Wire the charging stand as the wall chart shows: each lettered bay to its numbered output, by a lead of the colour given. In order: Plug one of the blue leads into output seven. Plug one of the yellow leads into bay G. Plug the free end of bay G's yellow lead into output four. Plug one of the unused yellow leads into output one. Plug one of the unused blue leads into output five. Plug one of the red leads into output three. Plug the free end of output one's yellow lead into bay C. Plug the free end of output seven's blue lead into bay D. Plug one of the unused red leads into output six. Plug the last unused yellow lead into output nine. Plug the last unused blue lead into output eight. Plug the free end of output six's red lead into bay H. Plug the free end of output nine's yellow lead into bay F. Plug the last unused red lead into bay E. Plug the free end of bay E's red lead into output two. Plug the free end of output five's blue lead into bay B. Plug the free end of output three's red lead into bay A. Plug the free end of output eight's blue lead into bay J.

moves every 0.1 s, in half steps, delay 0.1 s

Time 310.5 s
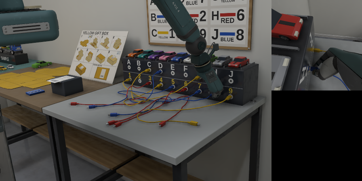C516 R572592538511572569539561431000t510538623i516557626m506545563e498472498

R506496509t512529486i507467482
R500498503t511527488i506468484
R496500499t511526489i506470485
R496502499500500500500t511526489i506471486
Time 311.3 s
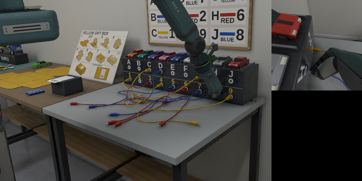C516 R571593537511572569539561431000t513537624i516557626m506545563e498471498

hold
Rt507520492i503480491
R500500503t502507498i500493498
R502500504t499499500i499501500
Rt500497500i499503500
R500498500t501495500i500504499
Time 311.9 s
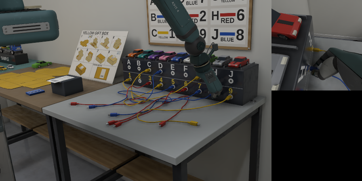C516 R571592537511572569539561431001t513536624i516558626m506545563e498472498

R492482484500502500500t502491500i499508499m500498503
R482466463500502497500t501494500m500499507
R464454443500498490500t501497500i499504500m500499505
R445454432499490480500i499500500m500500503
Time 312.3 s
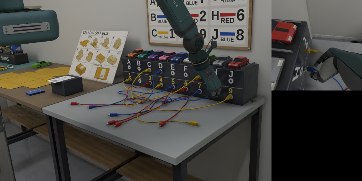C516 R569588533512571569539560430012t514528624i515567625m506543567e498466497

R428456425498484472500i500498500m500500502
R419462424494480467500m500500502
R415472423494480464500m500500502
R410482422491482464500m500500502
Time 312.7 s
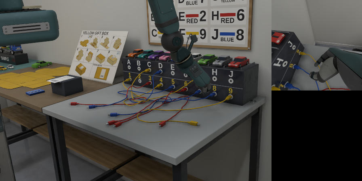C516 R554579517519570569558549435011t515528624i515566625m507543570e497449491

R408492423489484463500m500500502
R409498424486486461500m500500502
R408510423483488461500m500500502
R411520425482492463500m500500502
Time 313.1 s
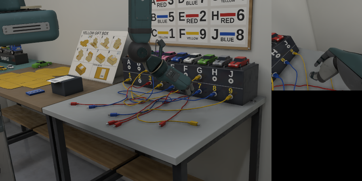C516 R536577501530569565575525439011t515528624i515565625m507543572e498447484

R419536431481494467500m500501502
R431546442484498474500
R458536466492500484500
hold
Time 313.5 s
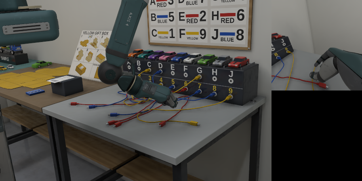C516 R521584488542569558580502440011t515528624i515565625m507543574e503464477

hold
hold
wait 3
R501502498
hold
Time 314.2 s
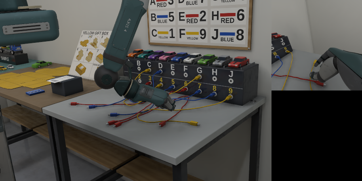C516 R521585487544569558580500440011t515528624i515565625m507544574e504468476

hold
hold
R487524498495496504500t501502500i500498500
R475546494487494508500t501507498i501493498m500500498
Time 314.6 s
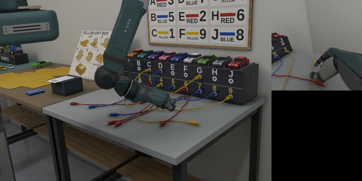C516 R521586487543569558580500440011t515528624i515565625m507544574e504468476

R477554494489494509500t500502500i500497500m499500500
R485546497494496505500t500499501i500502501
R493538500496498502500i499504501m500500501
R498528499
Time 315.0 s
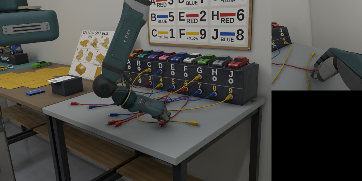C516 R516596486538575555582500443008t515530624i516563626m506544574e504476475

R501516498
hold
R500506500
Rt497500499
Rt498506499i500496500
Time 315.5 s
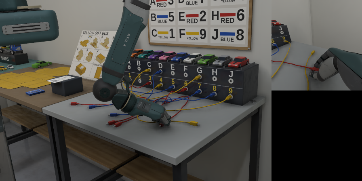C516 R516598486538575554582500443009t517530625i516564625m507544574e504479475

Rt498506500
Rt498504500i500496500
Rt498504500i500494500
Rt498505500
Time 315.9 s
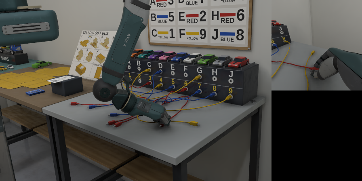C516 R516598486538575554582499443005t517533625i516562626m507544574e504479475

Ri501493500
Rt499505500i501492499
Rt499503499i501494498
Rt499507497i501490496m500500497
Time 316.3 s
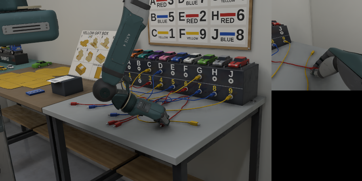C516 R516598486538575554582499443001t517536625i516560627m507544574e504479475

hold
R500506503498498503500t499508497i501490497m500500497
R502504504482486512500t499508498m500500497
R505504503466474520500
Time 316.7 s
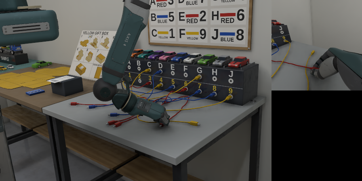C516 R516598486537576554583499444000t517536624i516558626m507544571e504479475

R505502506459464523500m500500497
R504504508461460521500
R504504508460458518500m500500497
R503504507461454514500
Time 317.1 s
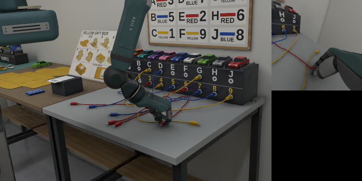C516 R517598486514592536594499467000t518535625i516557626m507544568e504467476

R501506508461452510500t496509497m500500497
R500506507462452505500
R500506507464450502500
R499506509466450500500
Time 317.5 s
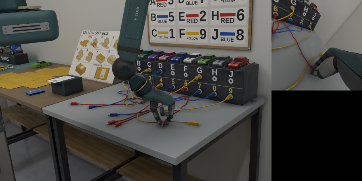C516 R517598486501599513600499499000t519536625i516558626m507544565e502460478

R497506508466450496500
R494508508466450493500
R494508508467450491500
R493510507466450489500
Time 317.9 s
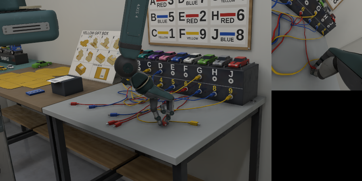C516 R517598487505599489594499534000t517536625i516558626m507544565e502458481

R491510506467450484500
R491512506468452480500
R489512505467454477500
R489512505468456473500
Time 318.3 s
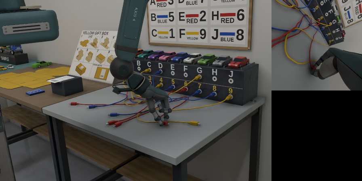C516 R517598487524593472578499563000t515536624i516558626m507544565e501460484

R489514505467458470500
R489514502470464469500
R492512501481478479500
Rt501508498m500501500
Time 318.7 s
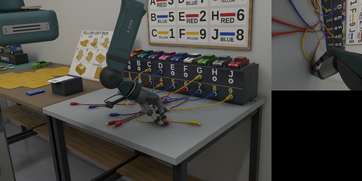C516 R516598487552578464558499582000t514536624i516558626m507544565e502469487

hold
hold
R499488502
R500470503498498503500t502515495i503485495
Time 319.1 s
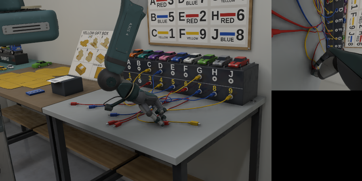C516 R516598487554576464556499583001t514536625i516558626m507545565e501472488

R512450511t503523491i504477490
R517444517500496500500t502517494i502483493m500500499
R515460513t502513496i501486495
Rm500500498
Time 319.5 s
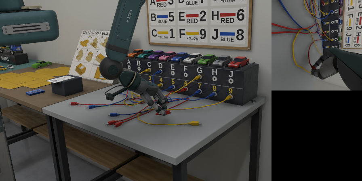C516 R518588490554576465555500584000t514536624i516557626m507545564e500462489

Rt503514496
R500500500
hold
hold
